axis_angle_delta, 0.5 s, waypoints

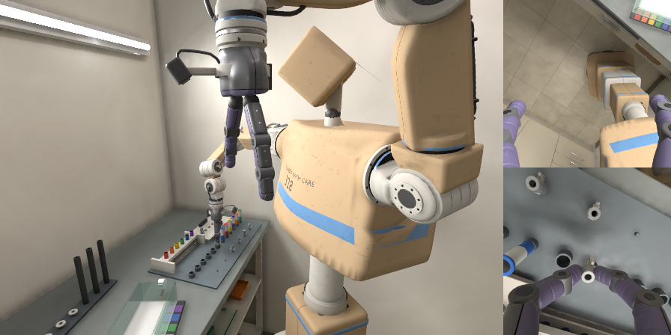R 233 -443 73, 1 3 -100, 29 96 3, 8, tips 0 -12 146, 0 13 146. L 327 243 554, 0 0 -100, 0 -100 0, 126, tips 0 75 146, 0 -74 147. Base. Camera 430 564 646, -32 -91 -25, -94 33 -1

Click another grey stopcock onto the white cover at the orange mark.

right position: 1.6 -11.4 0.0; rotation: -0.99 -0.14 0.07 0.3; gripper: 0.0; thumb: 0.0 1.0 -0.4; index: 0.0 -1.5 -0.6
left position: 0.1 0.0 0.0; rotation: 0.82 0.57 0.01 0.1
base: 0.0 0.0 0.0
